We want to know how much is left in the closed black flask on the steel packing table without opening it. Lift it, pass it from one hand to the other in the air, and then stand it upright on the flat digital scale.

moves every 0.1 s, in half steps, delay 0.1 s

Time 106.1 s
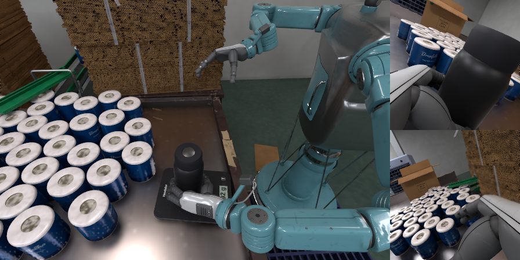C543 R518581397461549422411500545096t515488623i521606624m504606626e574561494 L498626330478540589597500524069t517495625i521413625m504410625e603594292

hold
L502502499t499477498i500515499m501509499
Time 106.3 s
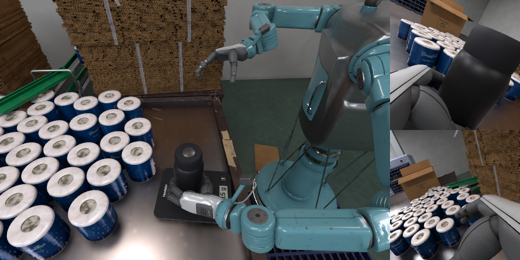C543 R518581397461549422411500545096t515488623i521606624m504606626e574561494 L498626330478540589597500525069t516495625i521413625m504410625e603594292

L502504499t501500500i500501500m500501500
L501504497t500501500i500499500m500499500
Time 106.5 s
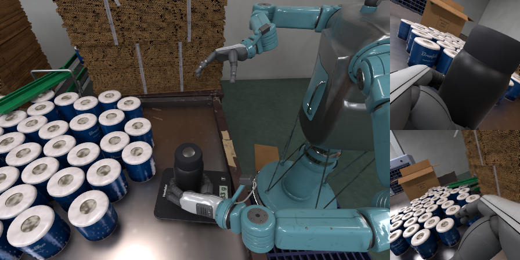C543 R518581397461549422411500545096t515488623i521606624m504606626e574561494 L498626330478540589597500525069t516495625i521412625m504410625e603594292

L502502495t500501500i499499500m500498500
L504498490t499501500i499499500m500498500
